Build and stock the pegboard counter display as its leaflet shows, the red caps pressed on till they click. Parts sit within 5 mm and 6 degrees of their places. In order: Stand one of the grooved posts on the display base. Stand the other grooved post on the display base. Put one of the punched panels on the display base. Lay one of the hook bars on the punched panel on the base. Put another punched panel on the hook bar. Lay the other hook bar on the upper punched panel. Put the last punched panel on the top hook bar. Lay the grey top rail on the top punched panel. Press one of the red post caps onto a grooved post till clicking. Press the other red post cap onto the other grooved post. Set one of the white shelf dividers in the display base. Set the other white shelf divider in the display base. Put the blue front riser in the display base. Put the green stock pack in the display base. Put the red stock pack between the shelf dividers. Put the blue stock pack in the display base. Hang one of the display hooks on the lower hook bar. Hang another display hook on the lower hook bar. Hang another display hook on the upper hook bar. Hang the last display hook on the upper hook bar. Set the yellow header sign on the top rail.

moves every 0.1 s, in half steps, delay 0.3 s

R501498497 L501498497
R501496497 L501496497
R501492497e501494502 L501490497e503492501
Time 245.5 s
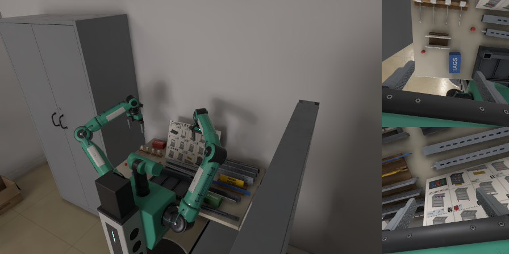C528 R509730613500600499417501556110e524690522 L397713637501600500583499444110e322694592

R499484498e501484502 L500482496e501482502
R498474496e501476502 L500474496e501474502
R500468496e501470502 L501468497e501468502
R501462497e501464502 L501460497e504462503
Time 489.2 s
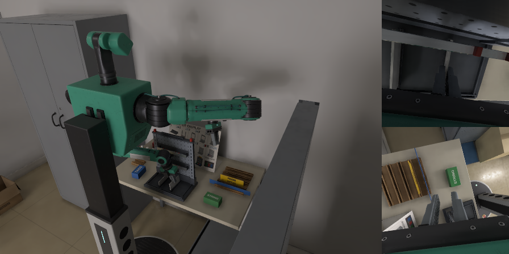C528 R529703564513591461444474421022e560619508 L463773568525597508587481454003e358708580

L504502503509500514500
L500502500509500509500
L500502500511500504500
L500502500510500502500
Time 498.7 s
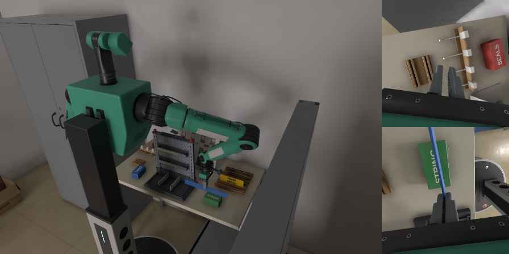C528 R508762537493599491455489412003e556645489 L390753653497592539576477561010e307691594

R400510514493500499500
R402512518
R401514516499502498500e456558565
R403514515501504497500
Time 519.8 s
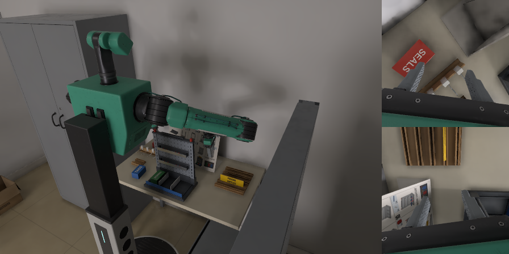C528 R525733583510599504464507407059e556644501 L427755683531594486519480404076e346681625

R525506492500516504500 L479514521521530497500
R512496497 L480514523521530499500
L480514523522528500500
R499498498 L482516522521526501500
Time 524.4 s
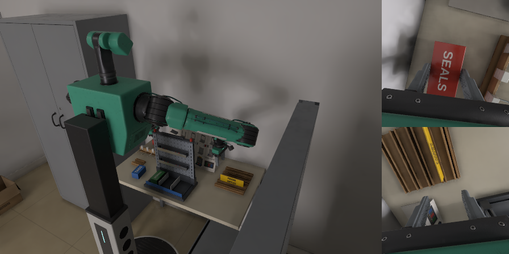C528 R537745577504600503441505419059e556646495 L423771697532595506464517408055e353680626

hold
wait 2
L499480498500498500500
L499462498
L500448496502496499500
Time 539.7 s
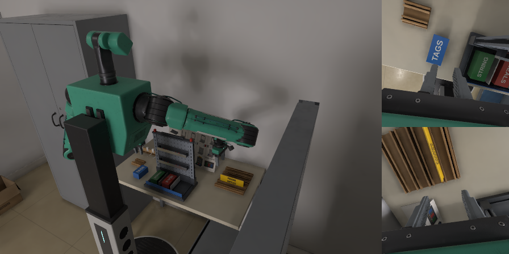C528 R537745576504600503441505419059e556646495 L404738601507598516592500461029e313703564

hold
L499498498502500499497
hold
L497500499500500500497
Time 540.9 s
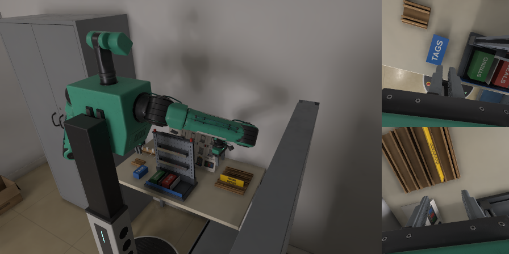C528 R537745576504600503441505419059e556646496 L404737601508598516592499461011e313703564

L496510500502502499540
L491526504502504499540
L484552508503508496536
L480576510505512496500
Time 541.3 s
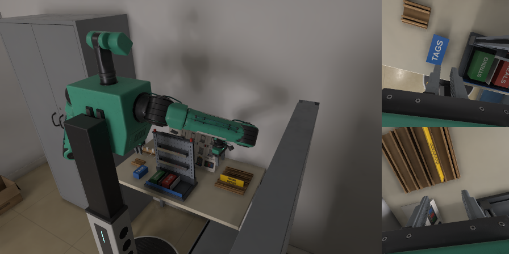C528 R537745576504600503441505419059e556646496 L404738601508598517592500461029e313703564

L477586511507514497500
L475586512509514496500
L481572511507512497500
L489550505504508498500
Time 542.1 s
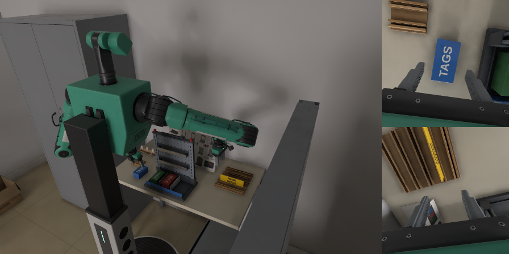C528 R537745576504600503441505419059e556646495 L398764605514597522585500448076e303699563

L500512500
L501526502
L504534503501500497500
L504538505
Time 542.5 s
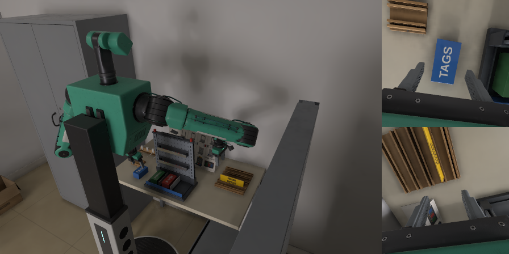C528 R537745577504600503441505419059e556646496 L398766605514597522585500448076e304699563

L502536504
L501530502500500500497
L500524500
L500518500
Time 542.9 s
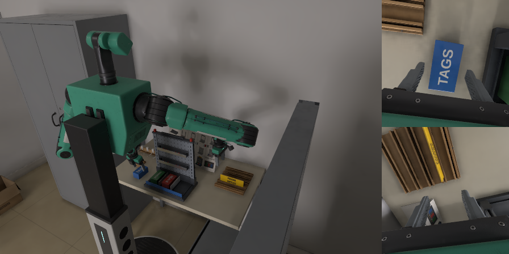C528 R537745577504600503441505419059e556646496 L399774606515596522585499448076e306700562

L500508500500500500497
hold
L498498501500500500497
Le498498510
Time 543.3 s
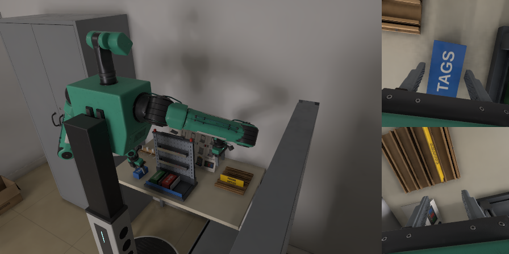C528 R537745577504600503441505419059e556646496 L399779607514596522585499448070e308701562

L497500499500500500497
hold
L499498498500500500497
L499498498
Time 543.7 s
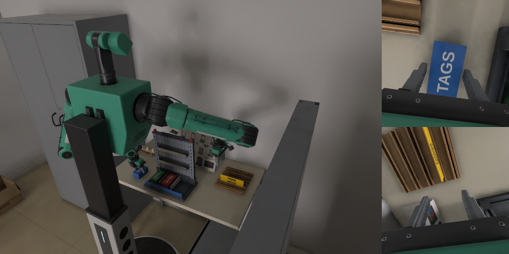C528 R537745576504600503441505419059e556646496 L399779607514596522585499448067e308701563

L497498499500500500497
hold
L497500499500500500497
hold
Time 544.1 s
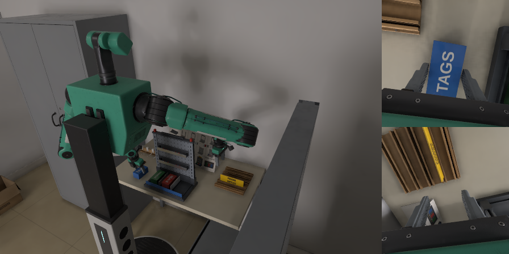C528 R537745576504600503441505419059e556646496 L399779607514597522585500448058e308701563

L499500498501500497497
hold
L497498499500500500500
L498496501
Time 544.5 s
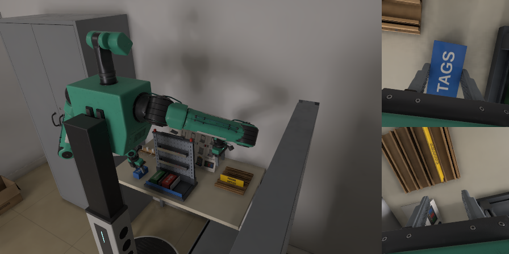C528 R537745576504600503441505419059e556646496 L399779607514597522585500448055e308701563

L498486501
L497474499
L497470499
L500472500
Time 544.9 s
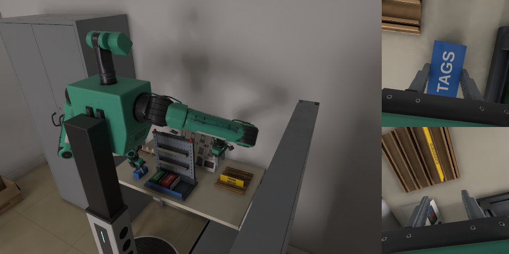C528 R537745577504600503441505419059e556646496 L399779607514596522585499448054e308701563

L499482498
hold
hold
hold
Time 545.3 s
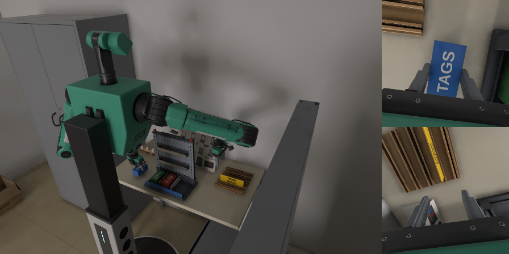C528 R537745576504600503441505419059e556646496 L399773607514596522585499448054e306700563

L499482498
L504462498500498500500
L511438495500496500500
L519418489499492503500
L524404484499488503500
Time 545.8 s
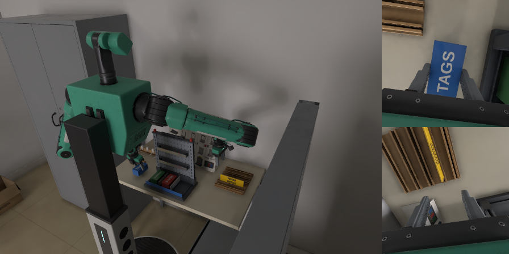C528 R537745577504600503441505419059e556646496 L399771607514596522585499448054e306700563

L524398480496488502500
L510398480493492499500e517508507
L495398480490496494500e500498513
L483402484489502490500
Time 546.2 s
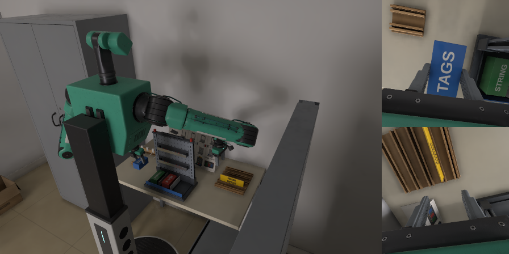C528 R537745577504600503441505419059e556646496 L403755605512597522588500453054e309701562

L480412485487504491500
L485434487490504494500
L494456492494502496500
L498478496
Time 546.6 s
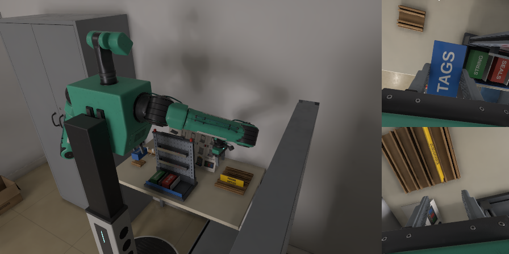C528 R537745576504600503441505419059e556646496 L404732601515598516589493456054e309701564

hold
hold
hold
hold
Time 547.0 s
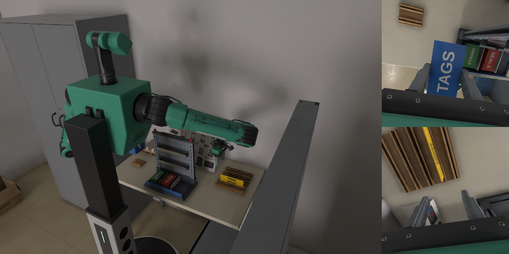C528 R537745576504600503441505419059e556646496 L402722599519598511588488455054e309701566

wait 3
Le492494521
Le477478558
Le468466582
L496500500e471460587
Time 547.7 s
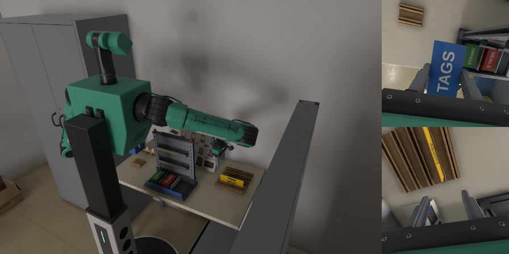C528 R537745577504600503441505419059e556646496 L402722599519598511588488455054e309701566

L496500500500500500500e477458586
Le483456584
Le487454579
L496498497e492452575
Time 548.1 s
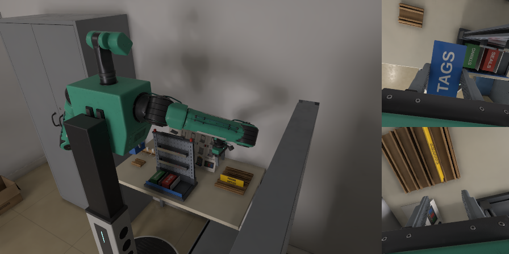C528 R537745577504600503441505419059e556646496 L402722599519598511588488455054e303695581

Le497452572
Le502452568
L497498499e502468546
Le502488517
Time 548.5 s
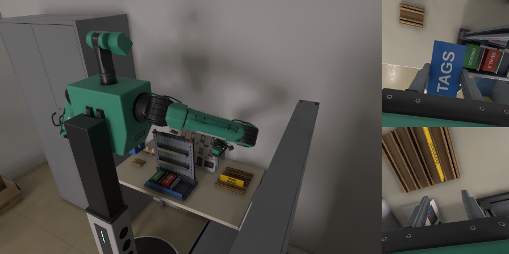C528 R537745577504600503441505419059e556646495 L402722599518598511588488455054e300685598

hold
hold
L497500499
L500500500
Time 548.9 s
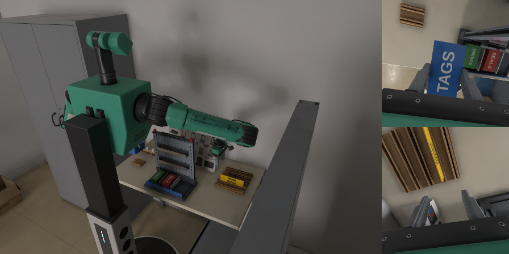C528 R537745577504600503441505419059e556646495 L402722599519598511588488455054e300678607

L510504493
L524508482501498502500
L543506466502496504500
L562502453501494506500
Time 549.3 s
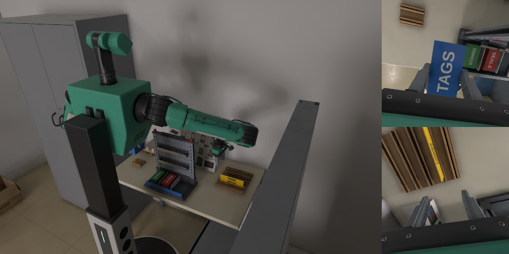C528 R537745576504600503441505419059e556646495 L402722599519598511588488455054e300678607

L573498440499492507500e614566483
L577494434499490507500e622560477
L576496432497490508500e623554470
L576500432496492506500e618546463
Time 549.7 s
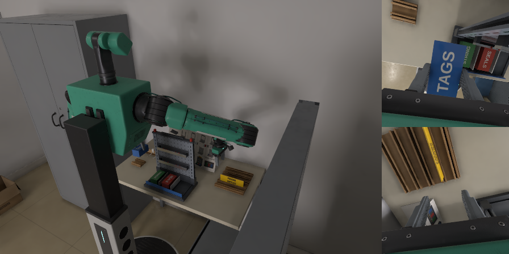C528 R537745577504600503441505419059e556646495 L411724592516598511590491457054e313688605

L575510435500494504500e605534461
L574522438502496504500e595526459
L573534440503500501500e583518460
L573542445504504498500e574512465
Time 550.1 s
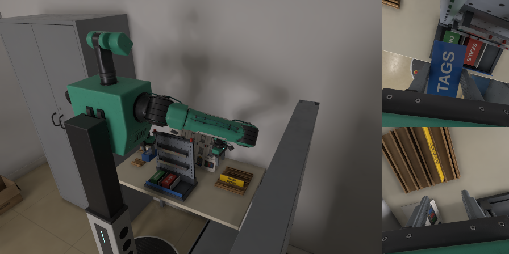C528 R537745576504600503441505419059e556646495 L429724578509599510593495464054e340700598

L572548452505508497500e568506470
L570554457510510497500e563502474
L569562467512512497500e558498479
L566570480513514494500e550496485
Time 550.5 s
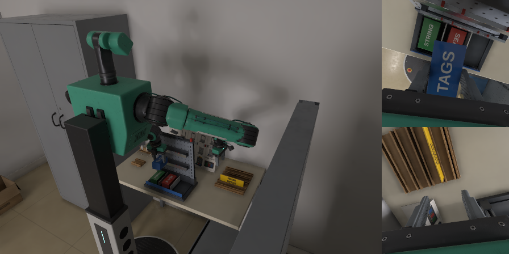C528 R537745576504600503441505419059e556646495 L446731565507599512593498464054e359705589

L553576495511512495500e536496492
L539574508507510497500
L523558516
L509540514501502497500
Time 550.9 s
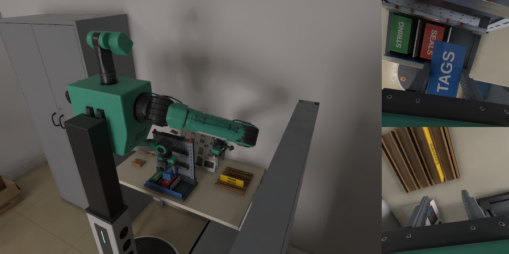C528 R537745576504600503441505419059e556646496 L462745557510598520590500456054e372705584

L502520508
hold
hold
L496500500
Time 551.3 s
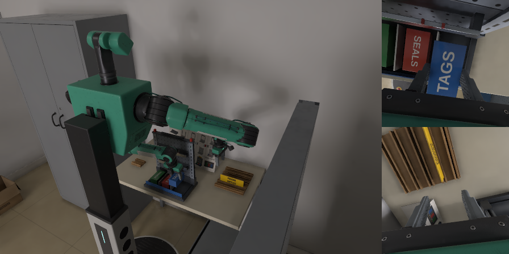C528 R537745576504600503441505419059e556646496 L468757559512597523588500452054e375704583

L498500501
L508504503
L518510505
L521518503497500499500
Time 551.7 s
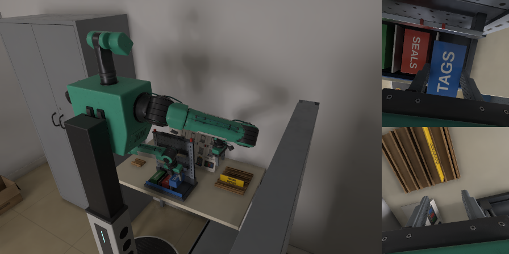C528 R537745576504600503441505419059e556646496 L468759560512597523588500452054e375704583

L521524503
L512526503
L505524502
L503522501
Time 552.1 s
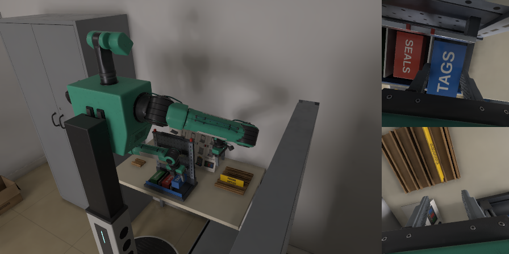C528 R537745576504600503441505419059e556646496 L473762561512597522588499452054e378704582

L500520500
L499516498e507498501
L499514498
L498516501
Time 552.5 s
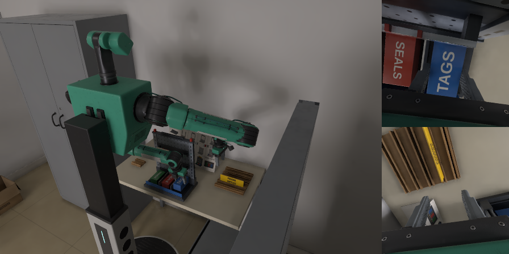C528 R537745576504600503441505419059e556646496 L474768561513597522588499452054e380704580

L497518499
L497514499
L497510499
L497504499
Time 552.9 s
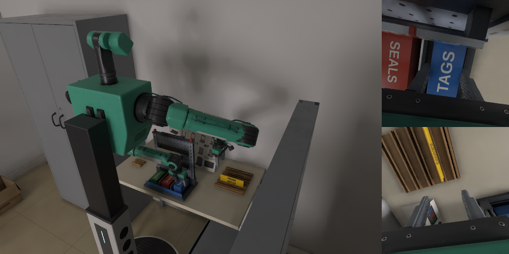C528 R537745577504600503441505419059e556646496 L475772561513597522588499452054e380704580

hold
hold
L497498499
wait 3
L497498499500500500506
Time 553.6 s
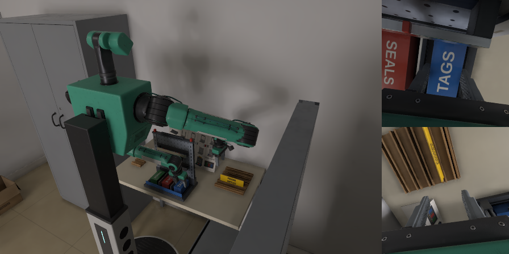C528 R537745576504600503441505419059e556646496 L475774561513597522588499452054e381704579

hold
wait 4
L498494501
L498480501
L493466499500502500500
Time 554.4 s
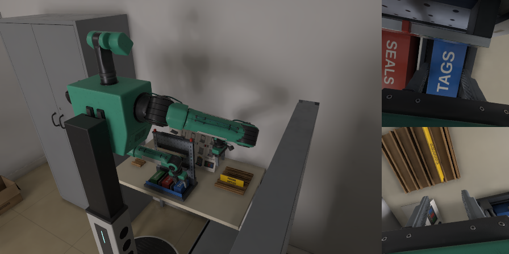C528 R537745576504600503441505419059e556646496 L475774561513597522588499452060e381704579

L486458498501504497500
L473456500502510495500
L447462501504520494500
L425468505504528489500e419496557
